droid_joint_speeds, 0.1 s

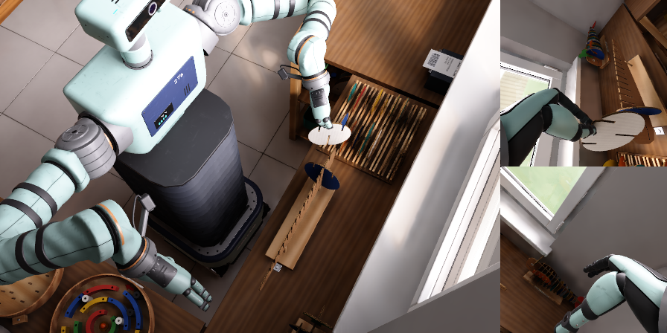R joints 119 100 -76 111 -113 102 -172, 430 -332 1279, 0 0 -100, 100 0 0, 81, tips 13 -10 103, 18 89 104, 3 90 105. L joints 40 66 -21 139 87 -94 41, 417 195 1043, 27 17 -95, -65 76 -5, 0, tips 13 -32 105, 14 -44 106, 5 -37 58. Torso joints 270. Base. Camera 649 -350 2091, -28 30 -91, 81 58 -7

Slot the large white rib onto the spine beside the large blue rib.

[0.00, 0.00, 0.00, 0.00, 0.00, 0.00, 0.00, 0.00, 0.000, 0.000, 0.000, 0.000, 0.000, 0.000, 0.000, 0.000, 0.000, 0.04, -0.24, 0.07, -0.24, 0.29, 0.23, -0.93, 1.00, 0.000, 0.000, 0.000, 0.000, 0.000, 0.000, 0.000, 0.000, 0.000, 0.000, 0.000, 0.000, 0.00]
